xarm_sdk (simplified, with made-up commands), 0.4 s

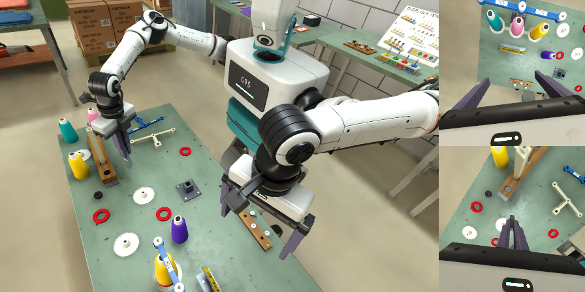R 552 -100 899, 0 0 -100, -85 -52 0, 10. L 410 390 1048, 0 0 -100, 34 -94 0, 128. Base. Camera 610 525 1499, -42 -58 -70, -84 53 6
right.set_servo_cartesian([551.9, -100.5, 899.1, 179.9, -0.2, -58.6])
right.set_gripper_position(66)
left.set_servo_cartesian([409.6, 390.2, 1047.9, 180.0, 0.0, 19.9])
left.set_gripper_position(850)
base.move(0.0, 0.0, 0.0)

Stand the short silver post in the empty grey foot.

right.set_servo_cartesian([499.2, -53.8, 901.9, 179.8, 0.2, -40.2])
right.set_gripper_position(0)
left.set_servo_cartesian([409.5, 390.3, 1048.0, 180.0, 0.0, 19.9])
